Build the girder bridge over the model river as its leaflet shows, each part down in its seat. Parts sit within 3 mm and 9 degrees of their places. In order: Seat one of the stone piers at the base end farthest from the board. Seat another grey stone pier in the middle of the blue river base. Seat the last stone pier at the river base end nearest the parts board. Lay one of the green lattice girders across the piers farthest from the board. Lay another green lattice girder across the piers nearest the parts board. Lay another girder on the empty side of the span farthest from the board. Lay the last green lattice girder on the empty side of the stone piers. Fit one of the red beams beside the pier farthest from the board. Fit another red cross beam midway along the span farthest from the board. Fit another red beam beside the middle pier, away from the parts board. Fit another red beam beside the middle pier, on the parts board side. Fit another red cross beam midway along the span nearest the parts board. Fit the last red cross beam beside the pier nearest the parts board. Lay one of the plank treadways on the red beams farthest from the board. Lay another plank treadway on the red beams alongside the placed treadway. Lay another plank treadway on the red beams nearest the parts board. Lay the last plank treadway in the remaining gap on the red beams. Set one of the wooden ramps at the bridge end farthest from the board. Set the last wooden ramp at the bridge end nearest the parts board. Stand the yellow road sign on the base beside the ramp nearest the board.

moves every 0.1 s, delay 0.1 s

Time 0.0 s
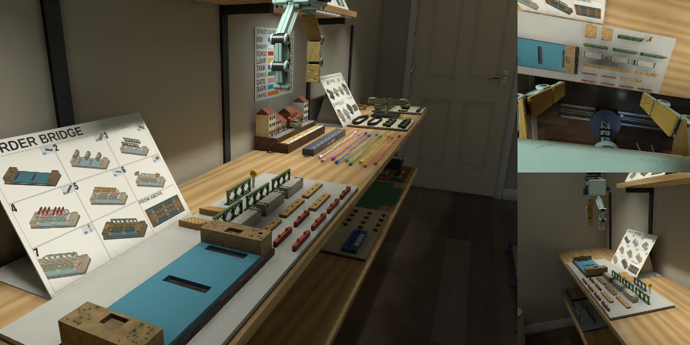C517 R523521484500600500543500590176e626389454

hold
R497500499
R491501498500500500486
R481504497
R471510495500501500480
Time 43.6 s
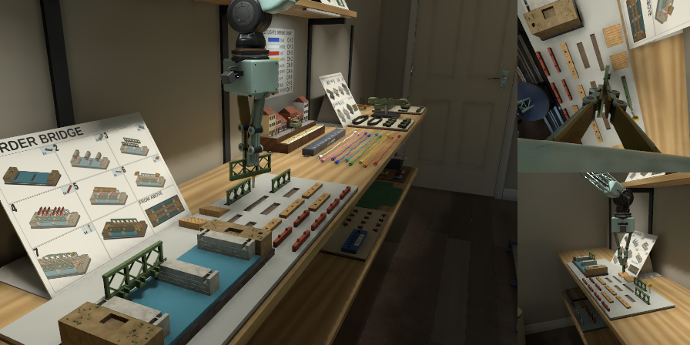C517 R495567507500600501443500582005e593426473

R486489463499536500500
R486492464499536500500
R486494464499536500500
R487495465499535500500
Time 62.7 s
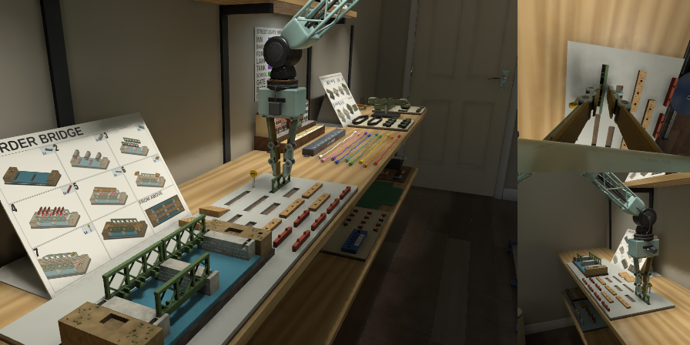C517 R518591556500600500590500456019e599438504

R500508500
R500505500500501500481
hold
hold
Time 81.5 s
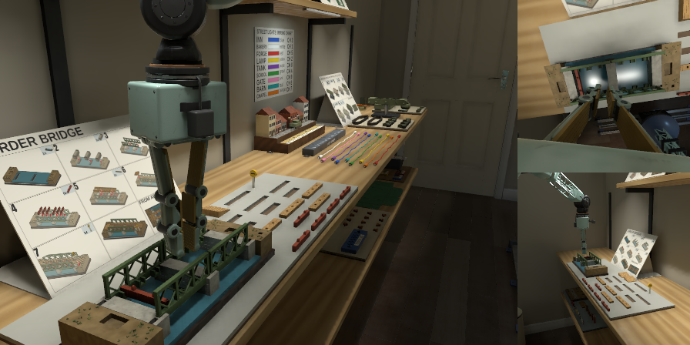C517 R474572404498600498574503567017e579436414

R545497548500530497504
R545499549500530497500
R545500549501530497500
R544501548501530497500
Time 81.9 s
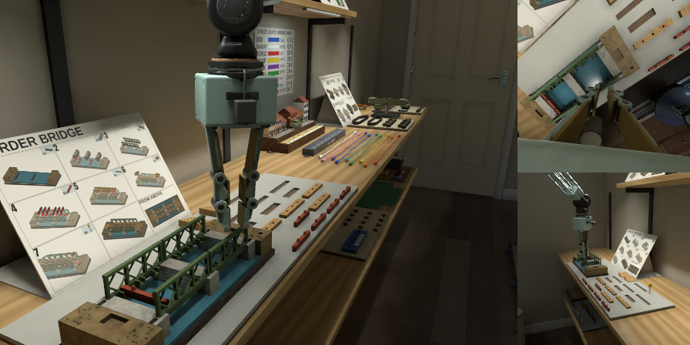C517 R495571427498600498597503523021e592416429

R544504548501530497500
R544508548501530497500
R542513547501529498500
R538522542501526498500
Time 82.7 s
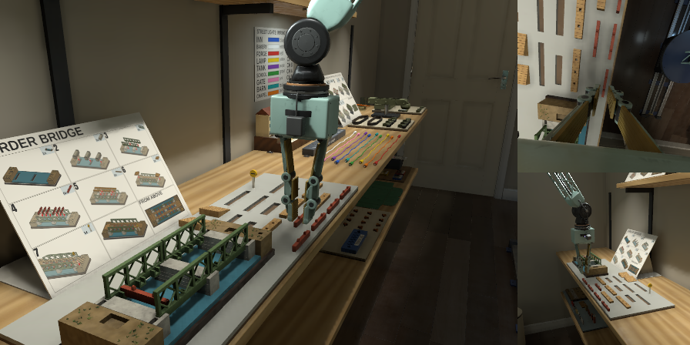C517 R524586459499600499590500456021e599411448

R501514502
R500506500
R500504500
hold
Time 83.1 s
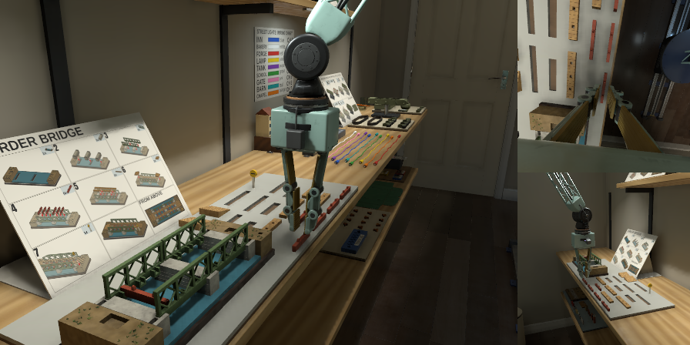C517 R524590460500600500590500456021e597413448

hold
hold
R500504500500501500500
R500507500
R499509500
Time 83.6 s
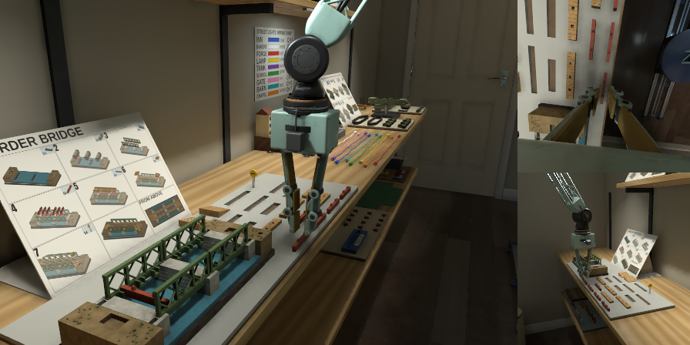C517 R524592460500600500589500455021e596414448

R500509500
R500509500
R500508500
R500505500
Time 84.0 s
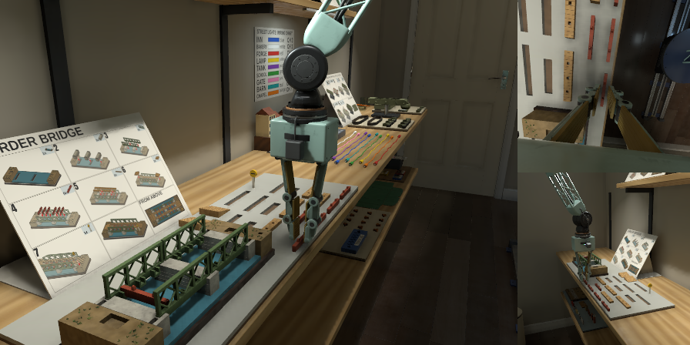C517 R524595460500600500589500455021e594416448

R500504500500500500479
hold
hold
hold
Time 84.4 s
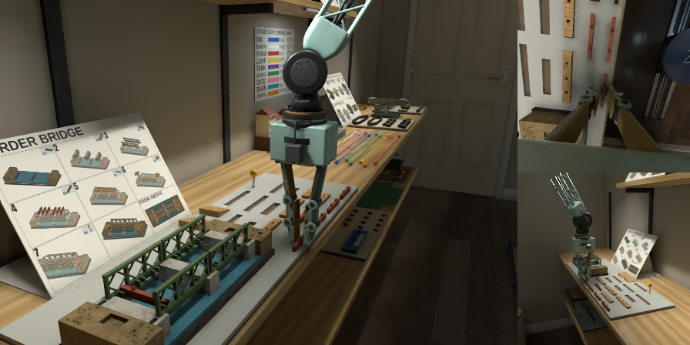C517 R524597460500600500589500455008e593417448

hold
hold
R500499500
R500494500
R500487499
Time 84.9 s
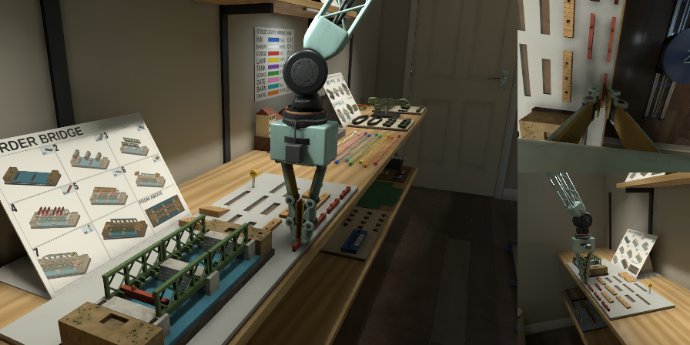C517 R524597460500600500589500455007e593417448

R498475497500499500500
R494465494500497500500
R487457486499494499500
R478456478499490499500
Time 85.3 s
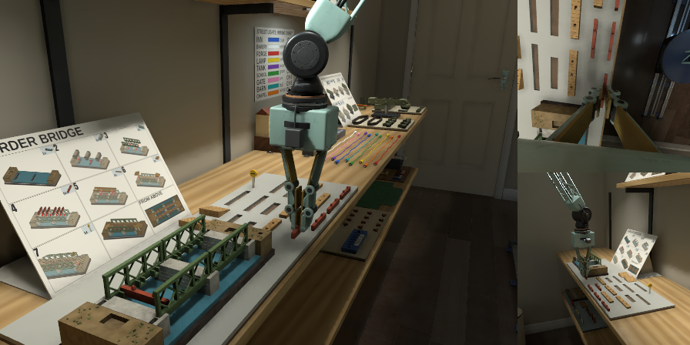C517 R523587458499600500590501457007e598411447

R468462468500486499500
R461470461500483500500
R458480457500481500500
R456486455499480501500
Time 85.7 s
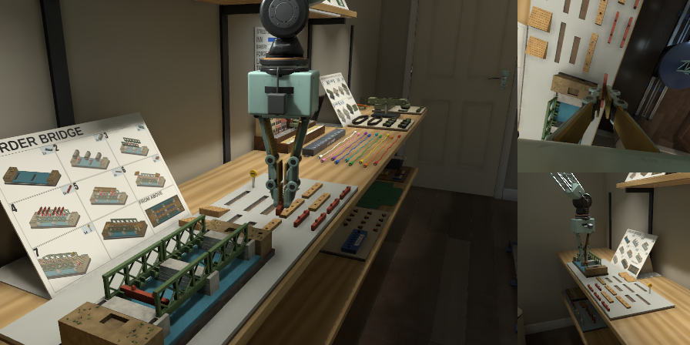C517 R511570446501600500597499475007e600409438

R455493453499479501500
R454496453499479501500
R454499453499479502500
R455502454499479502500
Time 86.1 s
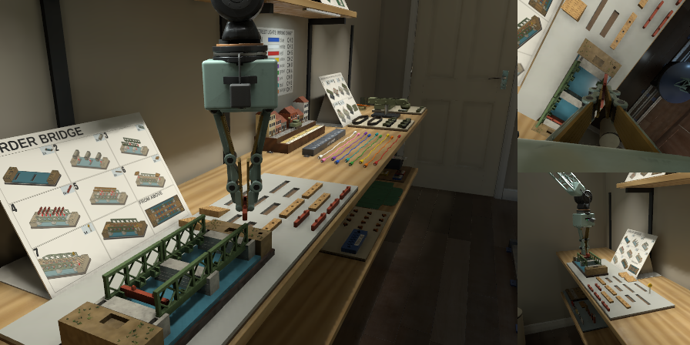C517 R490565424502600501600498509007e588421424

R454504453499479502500
R455506454499480502500
R459508458499482502500
R465511465499484503500
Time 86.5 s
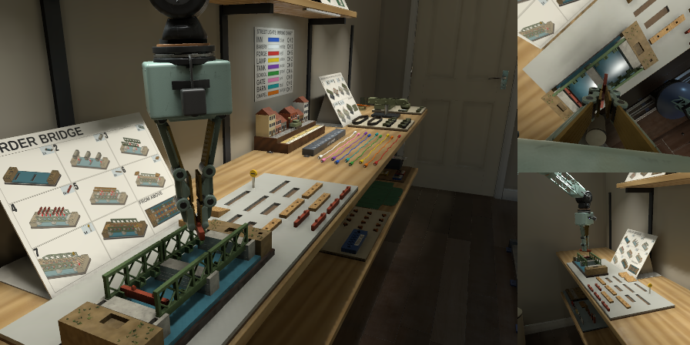C517 R471566404503600501592497538007e577439413

R476517476499489503500
R487522486499492502500
R494524495498488502500
R498525499498482501500
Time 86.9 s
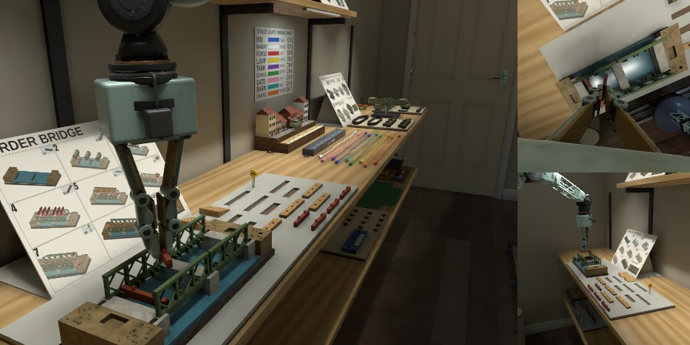C517 R463572396501600501586498551007e572448409

R500519500499476501500
R500512500500472501500
R500505500500475500500
R500504500500481500500
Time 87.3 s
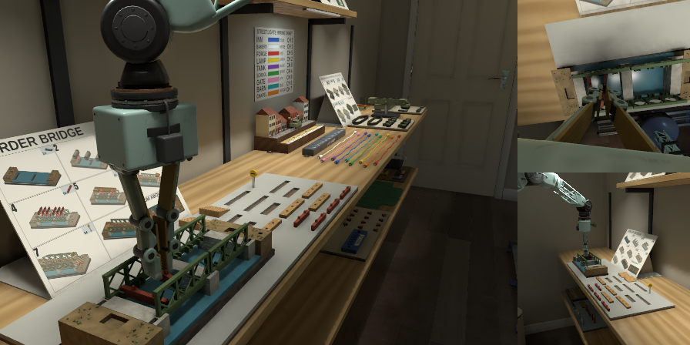C517 R463580395500600500560500580007e571451410

R500503500500488500500
R500501500500493500500
R500500500500496500500
hold
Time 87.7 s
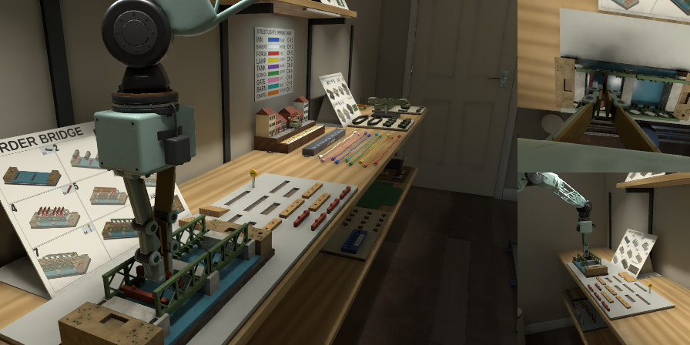C517 R462581395500600500545500589007e571451410

hold
hold
R500502500
R500504500500500501500
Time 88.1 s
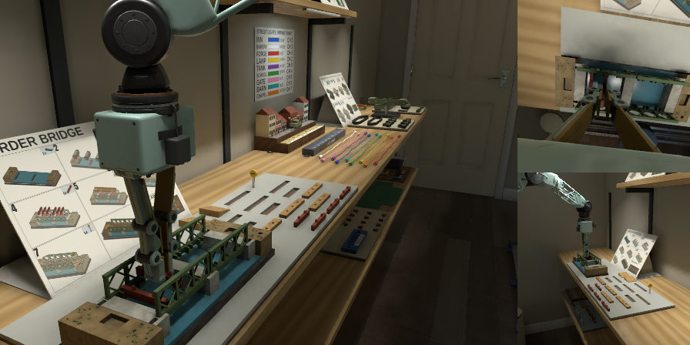C517 R463581395500600500545500589007e571451410

R500505500
R500504500
R500505500
R500506500
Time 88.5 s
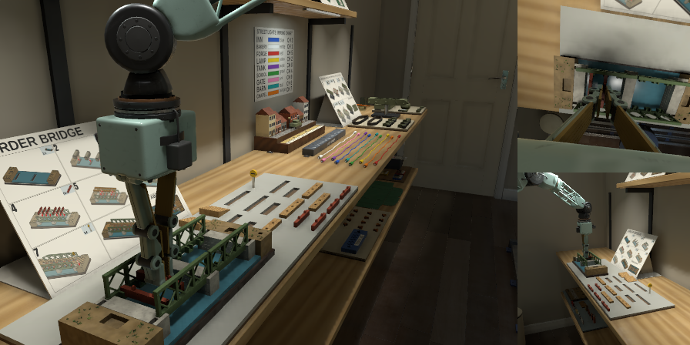C517 R463583395499600500545500589007e571451410

R500505500
R500503500
hold
hold
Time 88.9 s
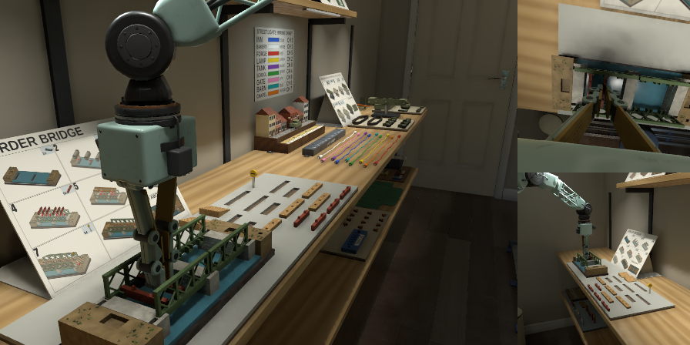C517 R463585395499600500545500589007e570452410

hold
R500500500500500500510
hold
hold
hold
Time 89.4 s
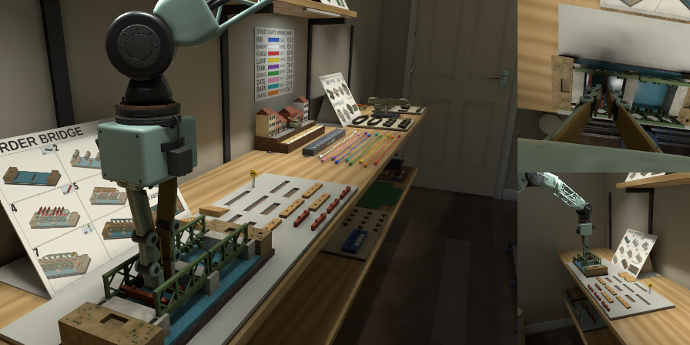C517 R463585395499600500545500589017e570452409

R500497500
R500492500
R501484502
R503478505500502500500
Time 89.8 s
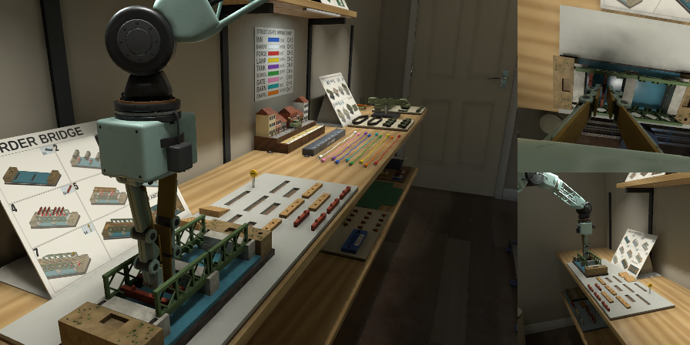C517 R463581396499600500545500589017e571450410

R510476513500507500500
R518479526500512500500
R526485538499517499500
R531490546499522499500
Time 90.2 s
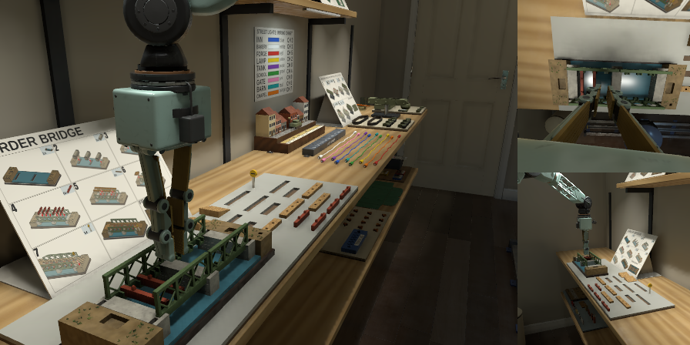C517 R468573403498600500556501583017e575442413

R535494550500524499503
R536495551500524499500
R535498551500524498503
R536499552500525498500
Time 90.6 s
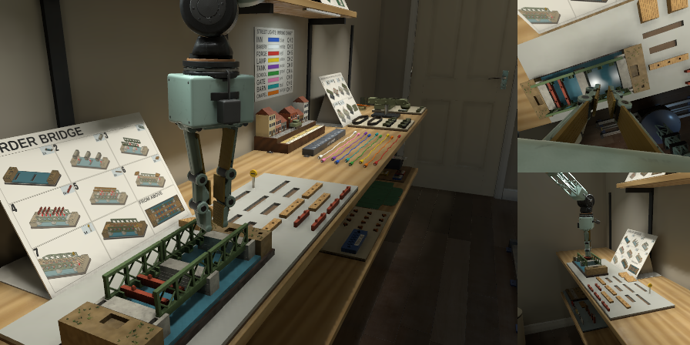C517 R484571428498600499584502554021e586424429

R536500552501525498500
R536499551501524498500
R535500551501524497500
R536500552501524498500
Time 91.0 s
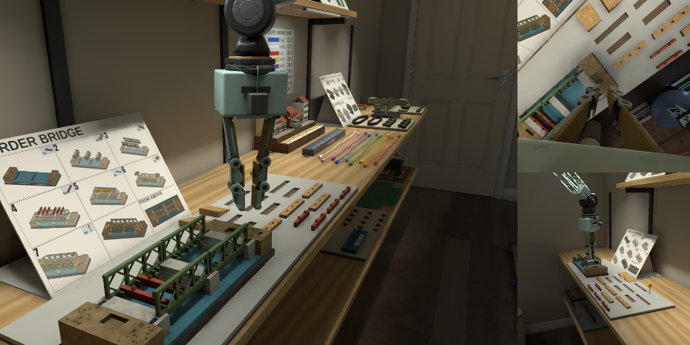C517 R498571447498600499597502525021e593416438

R535501552501524498500
R536504551501524498500
R534509550501524498500
R534513550501523498500
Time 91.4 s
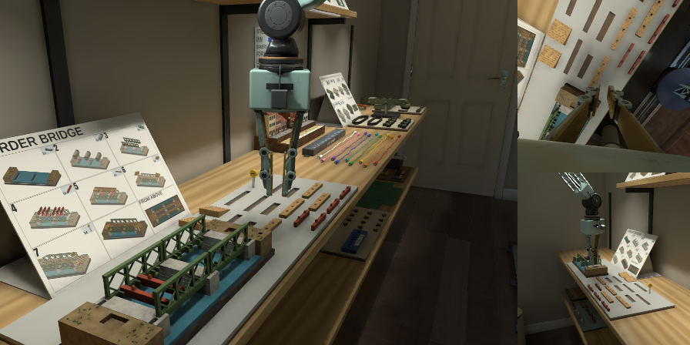C517 R513572469499600499599501488021e600410451

R531519546501521498500
R526527539501518499500
R519530527501513499500
R511528515501507499500
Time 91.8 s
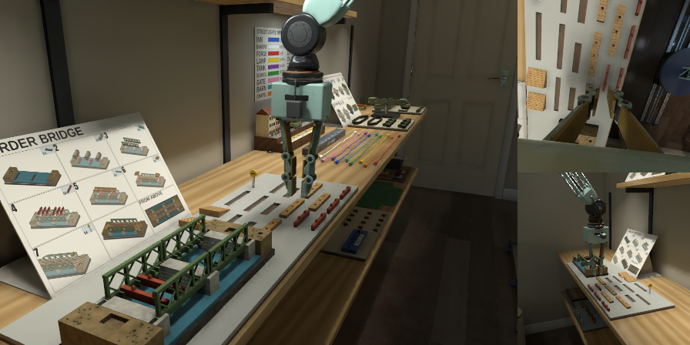C517 R526583489499600499591500458021e603411465

R504521506502503499500
R501514502
R500509500
R500505500
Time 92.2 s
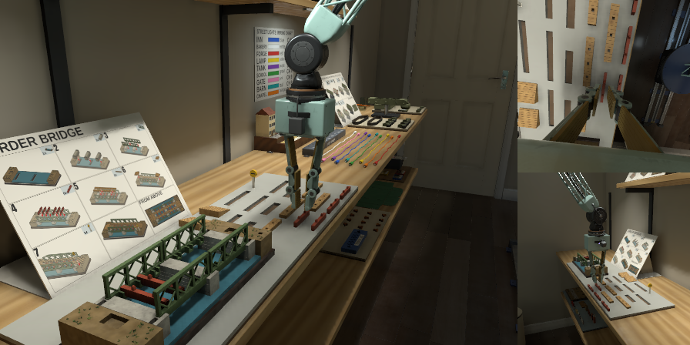C517 R528590490500600500589500455021e600414467

hold
hold
hold
R499503500
R499507500
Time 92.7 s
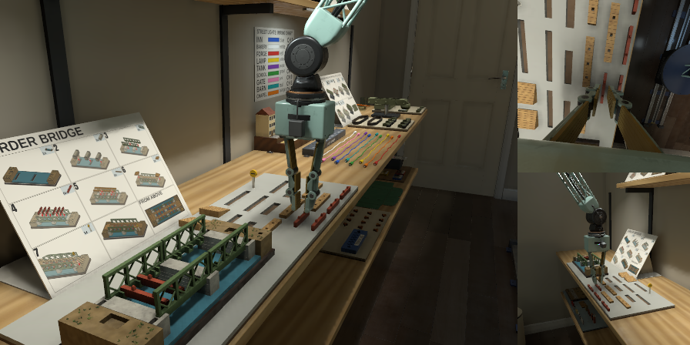C517 R528590490500600500590500455021e599415467

R500510500
R500510500
R500509500
R500508500
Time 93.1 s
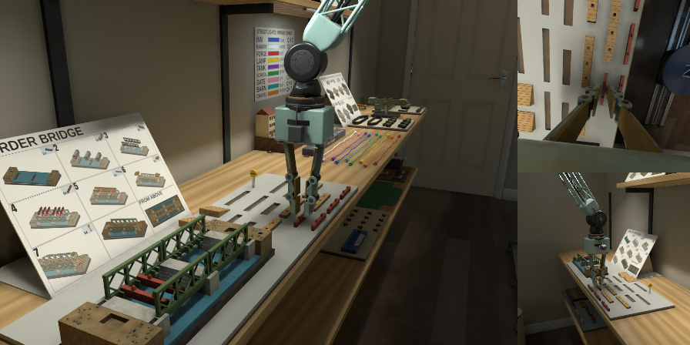C517 R527595490500600500590500456021e597418467

R500505500
R500504500499500500480
hold
hold
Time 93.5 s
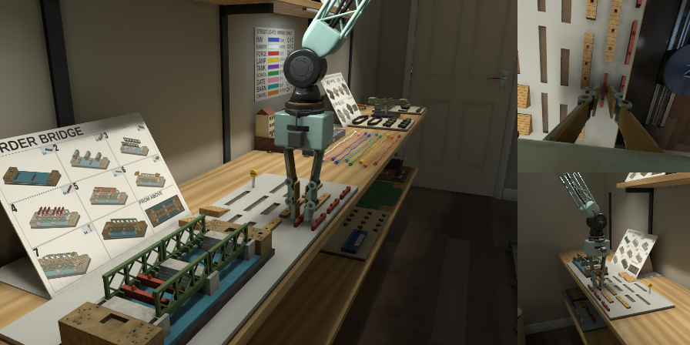C517 R527597490500600500590500456020e596419468

hold
hold
hold
R500499500
R500494500
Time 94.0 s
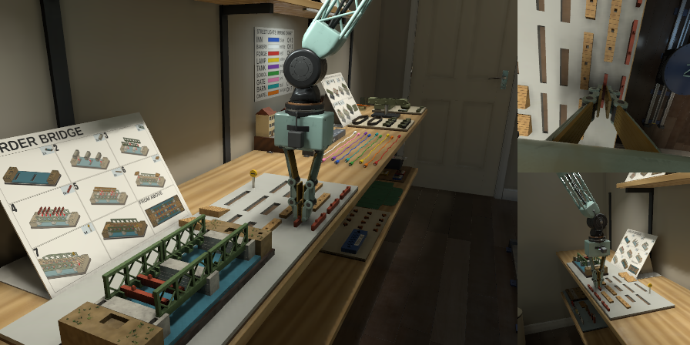C517 R527597490500600499590500455007e596419468

R500487500
R498474497500499500500
R494464492500498500500
R487457482500494499500
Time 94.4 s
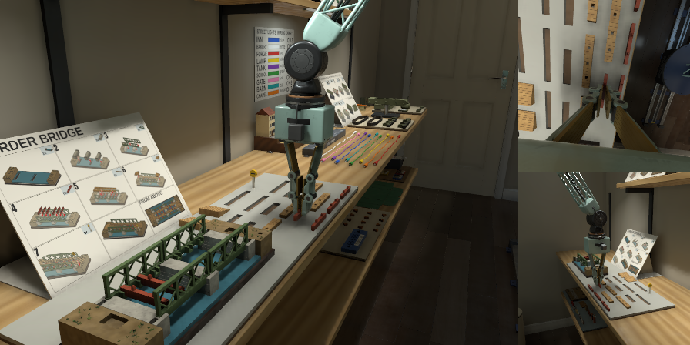C517 R527591490500600500590500456007e599416467

R480457472500491499500
R472464461500487499500
R467471454500485499500
R464481450500484500500
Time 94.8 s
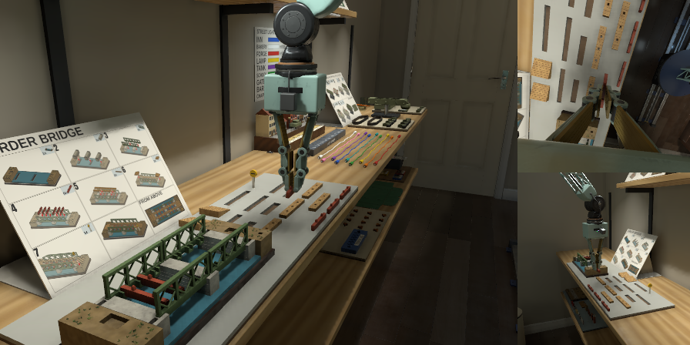C517 R517572476500600500596500471007e602408454

R463487448499483500500
R462492447499483501500
R462496447499483501500
R462498446499482501500
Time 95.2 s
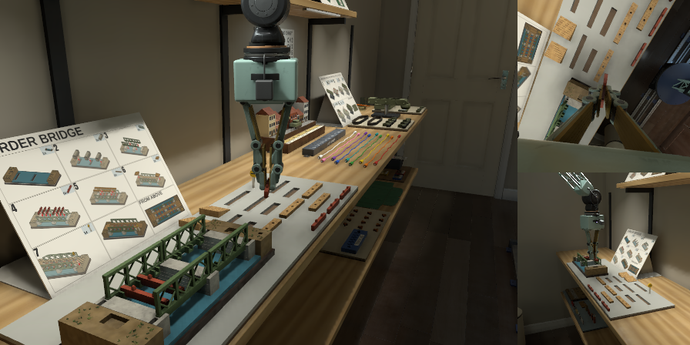C517 R502566454502600501600498495007e595414441

R462500446499482501500
R462502446498482502500
R463502447498483502500
R462503447499483502500
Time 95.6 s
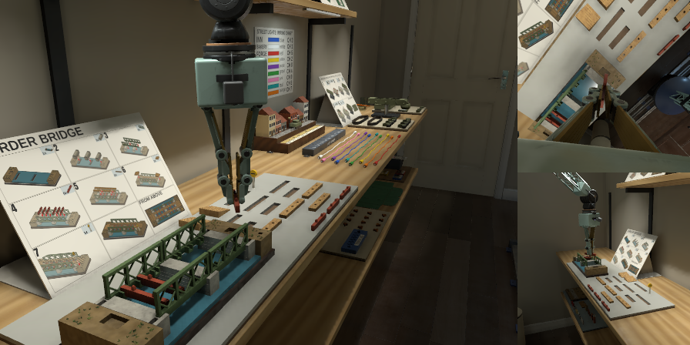C517 R488565434502600501598498518007e588421431

R462505447499483502500
R465509451499484501500
R470511458499486502500
R479516471499490502500
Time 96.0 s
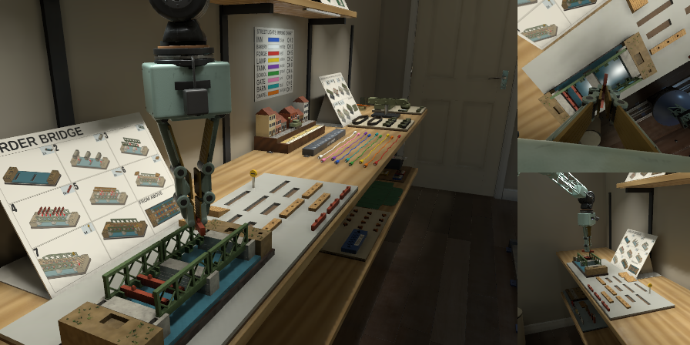C517 R471567410502600501590498544007e577438416

R488519483498492502500
R494523494498489502500
R498525499499484501500
R500520501499476501500
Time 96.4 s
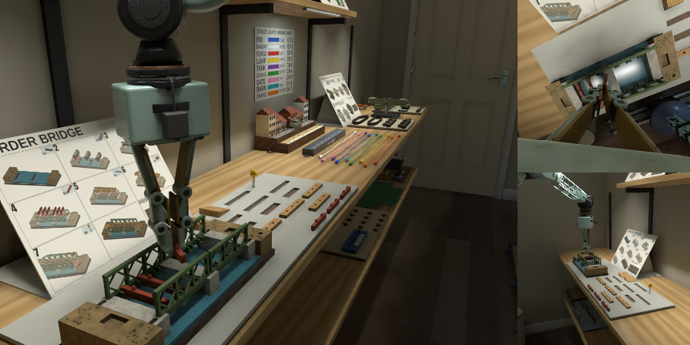C517 R467576403501600500581499558007e573445414

R500513501500471501500
R501506500500475500500
R500504500500482500500
R500502500500488500500
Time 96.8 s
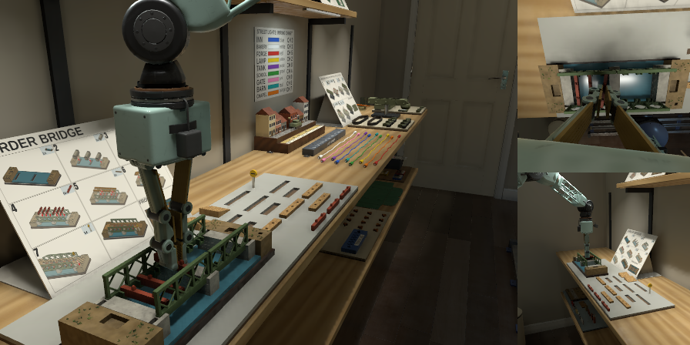C517 R467581403500600500554500584007e573446414

R500501500500493500500
R500500500500496500500
R500501500500498500500
R500500500500499500500
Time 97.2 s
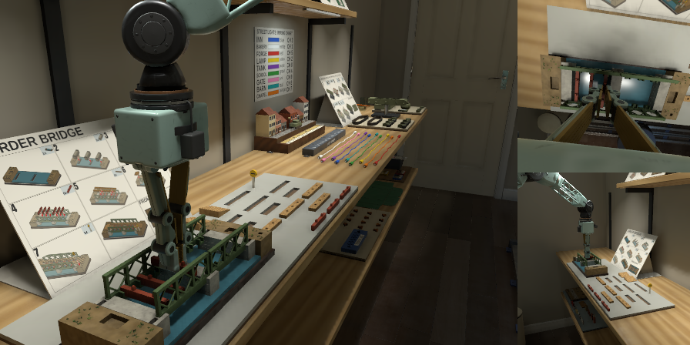C517 R467581403500600500545500589007e573446414

hold
hold
R500502500
R500503501501500499500
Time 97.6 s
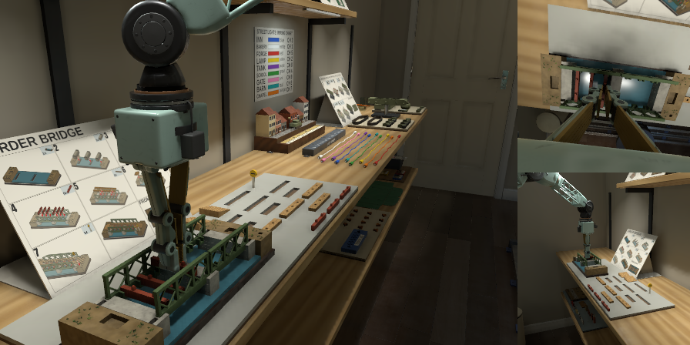C517 R466581403500600500545500589007e573446414

R500504501
R500505500
R500506500
R500506500
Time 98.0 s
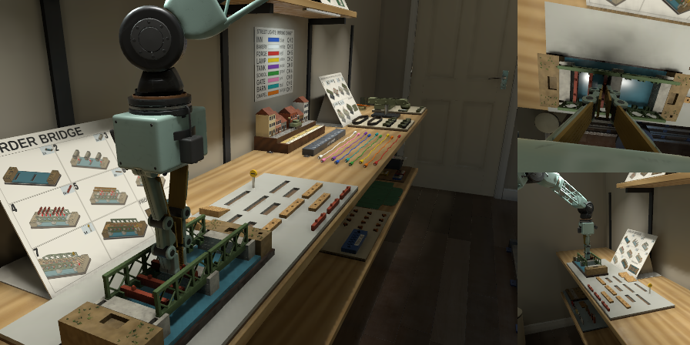C517 R467583403501600501545499589007e572448414

R500504500
R500503500
hold
hold
